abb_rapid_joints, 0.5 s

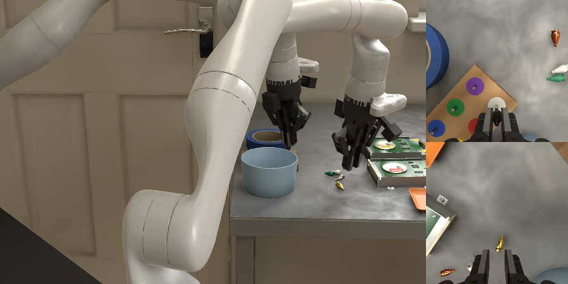R joints 29 58 41 53 -45 77 -87, 701 -121 81, 5 17 -98, -100 4 -5, 17. L joints 29 54 11 51 -5 66 -22, 698 57 84, 17 0 -98, 1 -100 0, 9. Camera -395 -948 633, 61 71 -36, 75 -66 -1
T_ROB_R: MoveAbsJ [29.1,57.7,41.1,52.9,-44.7,76.8,-86.9], vmax, fine, tool0;
T_ROB_R: g_MoveTo 16.5;
T_ROB_L: MoveAbsJ [29.3,54.4,11.1,51.2,-5.2,65.9,-22.4], vmax, fine, tool0;
T_ROB_L: g_MoveTo 8.7;

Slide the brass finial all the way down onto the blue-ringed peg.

T_ROB_R: MoveAbsJ [32.4,61.3,47.6,50.7,-50.9,79.2,-101.3], vmax, fine, tool0;
T_ROB_L: g_MoveTo 6.1;
